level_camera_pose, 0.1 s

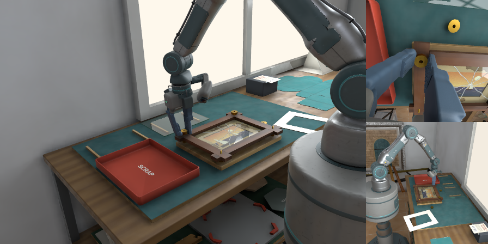R -14 484 1023, 6 100 2, 89 -6 44, 23. Base. Camera 557, -2 40 91, 100 6 0
R496621506506600502589494544023 B500500500

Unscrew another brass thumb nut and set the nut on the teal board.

R496621507505600504572494569038
